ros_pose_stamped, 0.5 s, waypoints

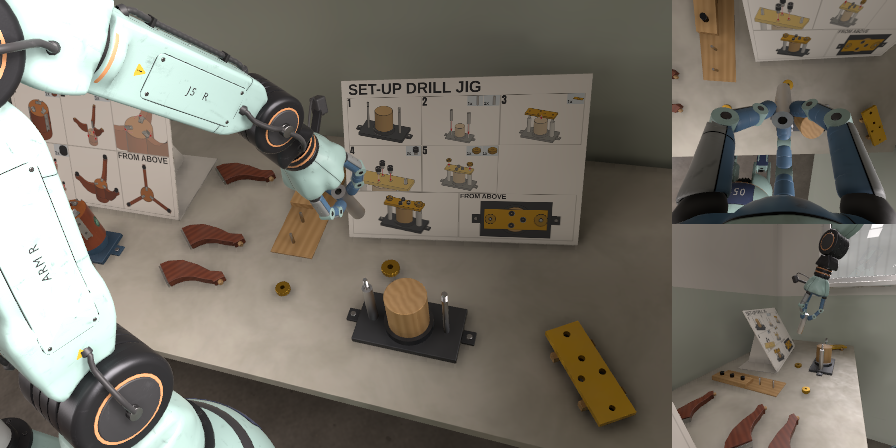R 372 -125 249, 36 -11 -93, -40 -91 -5, 17, tips 0 -18 146, 14 8 146, -13 8 146. Base. Camera -183 -424 904, 57 33 -75, 31 -93 -17
pose: {position: {x: 0.3724, y: -0.1253, z: 0.2489}, orientation: {x: 0.959, y: -0.207, z: 0.191, w: 0.014}}
gripper: {position: 0.0173}
thumb: {thumb_x: 0.0000, thumb_y: -0.0184, thumb_z: 0.1460}
index: {index_x: 0.0142, index_y: 0.0076, index_z: 0.1460}
middle: {middle_x: -0.0134, middle_y: 0.0078, middle_z: 0.1462}
base: {forward: 0.0000, left: 0.0000, turn_left: 0.000}

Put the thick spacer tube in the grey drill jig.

pose: {position: {x: 0.3127, y: -0.2582, z: 0.2536}, orientation: {x: 0.890, y: -0.454, z: 0.038, w: 0.009}}
gripper: {position: 0.0027}
thumb: {thumb_x: 0.0000, thumb_y: -0.0074, thumb_z: 0.1411}
index: {index_x: 0.0025, index_y: 0.0006, index_z: 0.1398}
middle: {middle_x: -0.0016, middle_y: -0.0007, middle_z: 0.1393}
base: {forward: -0.0001, left: -0.0002, turn_left: 0.000}
